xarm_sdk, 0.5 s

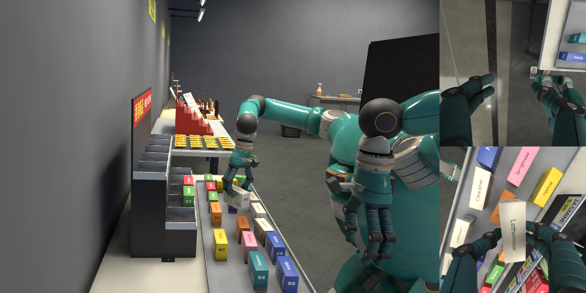R 444 -124 890, 8 6 -99, 86 50 10, 32, tips 0 -24 145, 12 25 146, -12 24 147. L 302 437 992, 0 0 -100, 1 -100 0, 62, tips 0 40 145, 12 -39 146, -12 -39 146. Base. Camera 638 997 1293, -11 -97 -21, -99 10 6
right.set_servo_cartesian([444.1, -123.9, 889.7, 174.0, -0.6, 120.3])
right.set_gripper_position(213)
right.move_thumb(0.0, -24.2, 145.5)
right.move_index(11.5, 24.6, 146.3)
right.move_middle(-11.5, 24.4, 146.7)
left.set_servo_cartesian([302.5, 436.9, 992.2, -179.9, 0.0, 0.5])
left.set_gripper_position(419)
left.move_thumb(0.0, 40.3, 145.4)
left.move_index(11.5, -38.9, 146.2)
left.move_middle(-11.5, -38.9, 146.2)
base.move(0.0, 0.0, 0.0)

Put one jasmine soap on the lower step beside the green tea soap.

right.set_servo_cartesian([542.4, -53.8, 899.5, 173.9, -0.6, 92.6])
right.set_gripper_position(112)
right.move_thumb(0.0, -15.1, 142.8)
right.move_index(11.5, 18.9, 144.9)
right.move_middle(-11.5, 17.4, 144.9)
left.set_servo_cartesian([302.1, 436.8, 992.0, -180.0, 0.0, 0.5])
left.set_gripper_position(416)
left.move_thumb(0.0, 39.7, 146.0)
left.move_index(11.5, -38.3, 145.9)
left.move_middle(-11.5, -38.3, 145.9)
base.move(0.0, -0.1, 0.0)
